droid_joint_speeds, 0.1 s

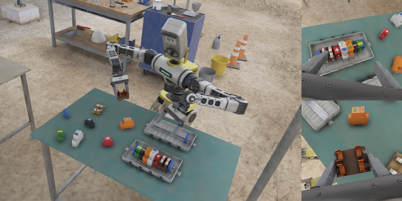R joints 89 61 -83 125 -77 62 -18, 375 -106 115, 10 56 -82, 98 -17 0, 71. L joints 8 97 8 127 84 -64 -146, 431 338 187, 64 -9 -77, -14 -99 0, 110. Torso joints 355. Base. Camera 1236 976 1067, -59 -56 -58, -74 66 12

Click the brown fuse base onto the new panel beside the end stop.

[0.05, -0.02, 0.06, -0.03, 0.07, 0.08, 0.02, 0.44, 0.03, -0.03, -0.02, 0.00, -0.01, -0.03, -0.01, 0.00, 0.000, 0.000, 0.000, 0.00]
